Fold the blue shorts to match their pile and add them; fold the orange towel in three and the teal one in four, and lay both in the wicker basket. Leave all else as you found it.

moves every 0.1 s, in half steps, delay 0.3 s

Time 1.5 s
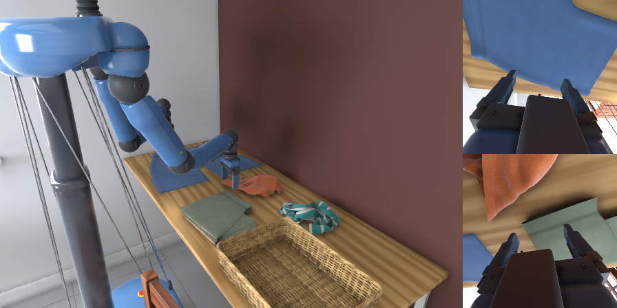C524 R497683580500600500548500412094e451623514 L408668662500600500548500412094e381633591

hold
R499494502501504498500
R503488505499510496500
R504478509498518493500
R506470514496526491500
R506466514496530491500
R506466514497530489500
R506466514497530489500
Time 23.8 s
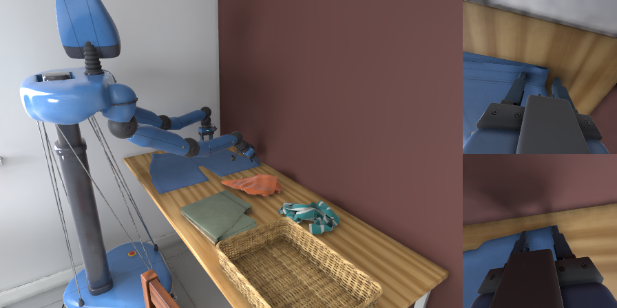C524 R536700679551578535556500417048e447647605 L457702752500600500585500553055e398645699

R498508501498500501494 L498506499500500500493
R497508503498500501490 L496508499500500500486
R497508503500500500500 L497508497
R497508503500500500490 L497508497500500500486
R497508503499500502490 L496508499
R497508503499500502490 L496508499500500500490
R497508503499500502491 L496508499500498500490
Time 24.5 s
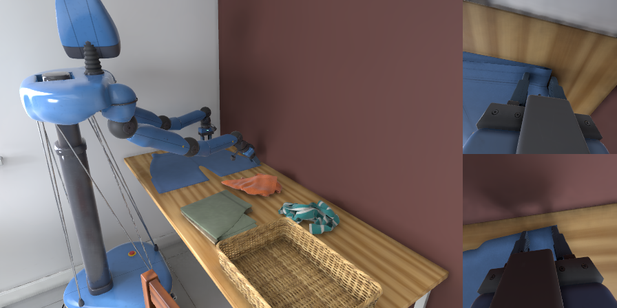C524 R535700680552578535556500417038e447646605 L456703751500600500585500553035e397646698

R497508503499500502490 L498508499501498498495
R497508503 L496508499
R497508503500500500492 L496508499500500500492
R497508503 L494508498
R499508504498502501496 L494508498500500500495
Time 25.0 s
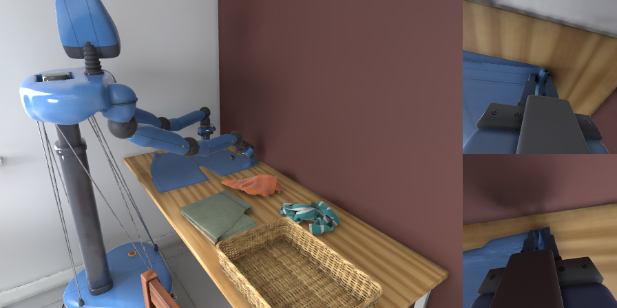C524 R535700681551578535556500417019e447646606 L456702751500600500584500554020e396648698

R497508503 L494508498
R497508503499500502495
R497508503499500502495 L494508498
R498510501 L492508498
hold
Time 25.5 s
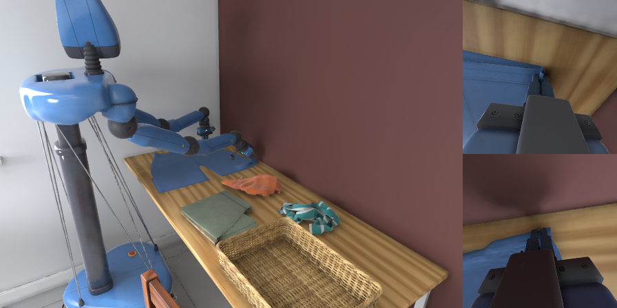C524 R534700682552578534555500417005e447645607 L455702750501600500584499554008e395650697

hold
hold
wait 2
R498496499500500500500 L498502499500500500500
R498480499501500498500 L498494499503500497500
R499460498501500496500 L496484499504500493500
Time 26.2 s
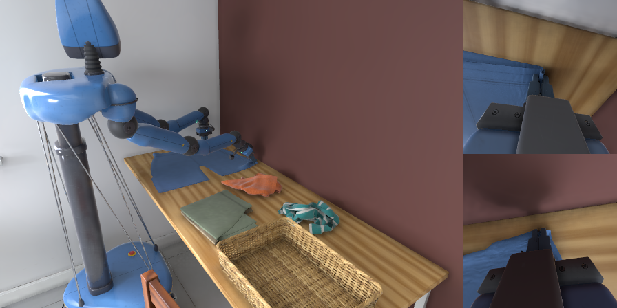C524 R534700682552578534555500417004e447645607 L454702750501600500584499554008e395651697

R497444495501500496490 L496474499505500491500
R494440492503500497500 L496468499507500490495
R492438492504500495500 L495468496507500490500
R490440491504500495500 L495470496505500489500
R488442490504500495500 L494474498505500489500
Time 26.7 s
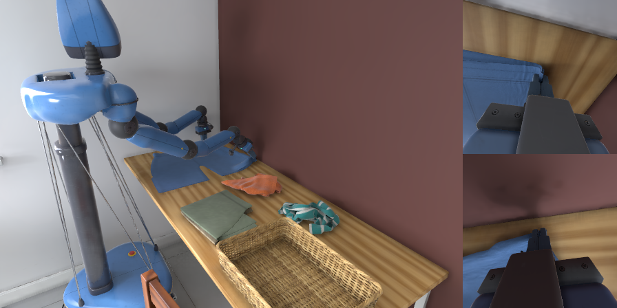C524 R533689682553577536556500417004e445650605 L454697749508600504584491553006e391656694

R484444489502500494500 L494474498505500489500
R479444488502500494500 L491474495507500490500
R477444485504502495500 L491474495507500490500
R476448483504502495500 L489476495505500489500
R472448482504500495500 L489476495505500489500
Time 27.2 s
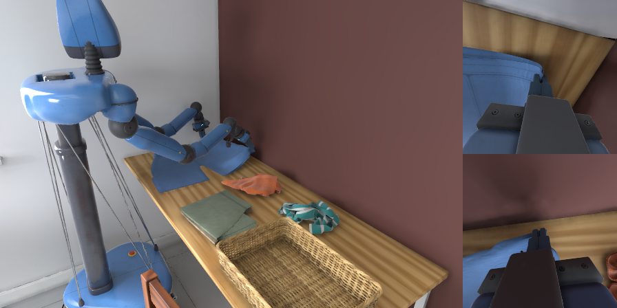C524 R529673679557573538556500417004e441655603 L452690748519598510582479552004e387662692

R470450481502500494500 L488478492507500490500
R470452481502500494500 L488476492507500490500
R467454478504500495500 L488478492505500489500
R465456478504500495500 L486478492505500489500
R463458477 L484478491507500490500
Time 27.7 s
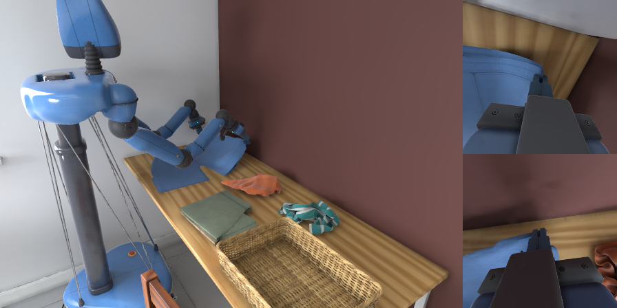C524 R521660674560569540556500417004e438660601 L449683746529595516580467551004e383667689

R461460476501502496500 L484480491507500490500
R459462476504502495500 L486482492505500489500
R458464473504500495500 L484482491505500489500
R458466473502500494500 L484480489505500489500
R458470473502500494500 L482482489505500489500
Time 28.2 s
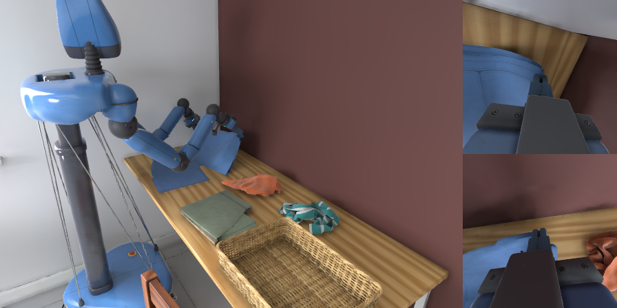C524 R510649668563565542555500417004e433664599 L445677744538590521576457549004e378672686

R456474473503500497500 L482484491507500490500
R454474470503500497500 L482484491507500490500
R452476470503500497500 L480484488505500491500
R452478472504500495500 L480486488505500491500
R454482472 L480488488505500489500
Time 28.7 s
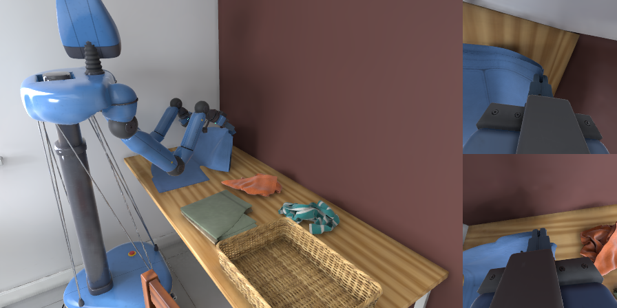C524 R498641660566561544556500417004e428669597 L440673741547584526571446546004e372676682

R463486477501500496500 L484490491505500491500
R473490484 L489492495504500495500
R488496492 L495496496
hold
hold
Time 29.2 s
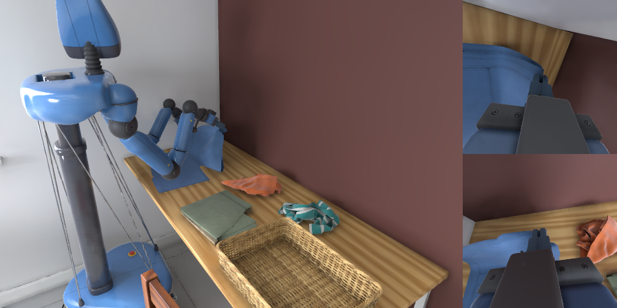C524 R487636654568557546556500417004e424672596 L435670739554579529566439543004e367680679

R501498498
hold
hold
hold
hold
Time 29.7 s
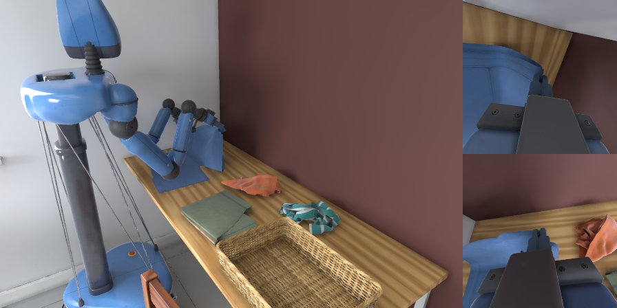C524 R487636653568558546556500417004e423672596 L435669738554579529566439543004e367680679

hold
hold
hold
hold
hold
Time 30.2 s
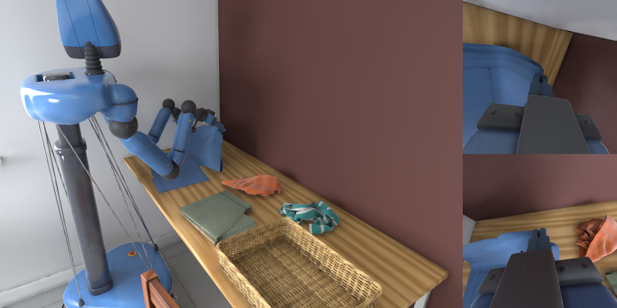C524 R487636653568558546556500417004e424672596 L435669738554579529566439543004e367680679

hold
hold
hold
B499500500
B490500500
B475500500
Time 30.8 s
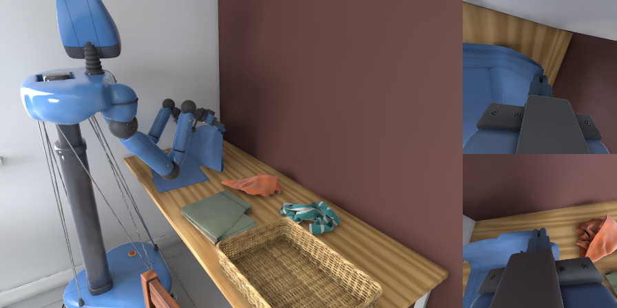C524 R487636653568558546556500417004e423672596 L435669738554579529566439543004e367680679

B460500499
B451500499
B447500499
B449500500
B458500499
